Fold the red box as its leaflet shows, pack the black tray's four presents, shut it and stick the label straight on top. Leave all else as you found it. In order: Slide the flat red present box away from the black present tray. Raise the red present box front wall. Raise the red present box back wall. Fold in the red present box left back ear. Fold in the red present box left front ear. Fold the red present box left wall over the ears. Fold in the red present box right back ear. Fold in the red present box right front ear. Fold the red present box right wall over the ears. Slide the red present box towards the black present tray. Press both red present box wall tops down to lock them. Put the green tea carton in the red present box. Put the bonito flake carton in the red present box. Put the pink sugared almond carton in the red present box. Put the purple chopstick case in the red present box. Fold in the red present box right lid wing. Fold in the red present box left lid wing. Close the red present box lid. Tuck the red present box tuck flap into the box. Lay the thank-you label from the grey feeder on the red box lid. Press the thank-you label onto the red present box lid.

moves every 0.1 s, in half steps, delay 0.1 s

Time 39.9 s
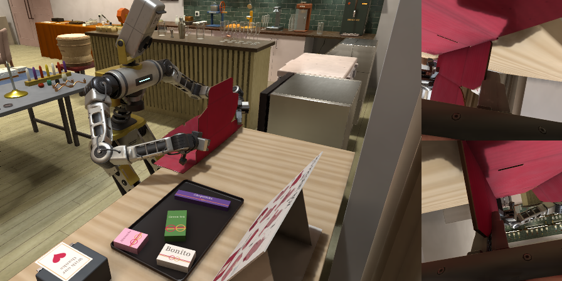C527 R497651546546540579413501550003e401642500 L531656609497544410600500497000e475641698

L422518508486544500500
L430516486490550502500
L433510468494548502500
L437504456498534502500
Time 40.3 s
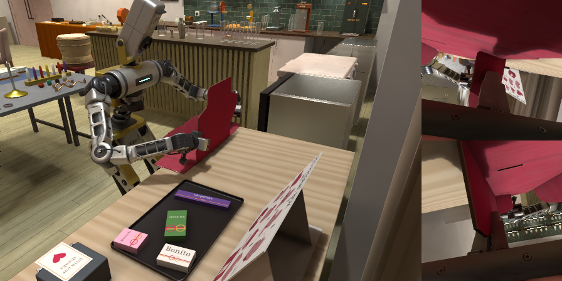C527 R496651546545541579413501549003e401642500 L516658605466537413593500464000e475644695

L439502452500516502500
L459500447496498502500
L484500440492486502500
L505500442494476502500
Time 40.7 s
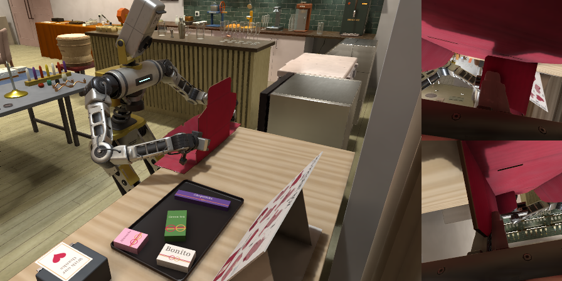C527 R497651546545541579413501549003e401642500 L509658593469534411594500466000e474648691

L515498448496470502500
L519496460494470502500
L519498474496474502500
L512496508500494500500
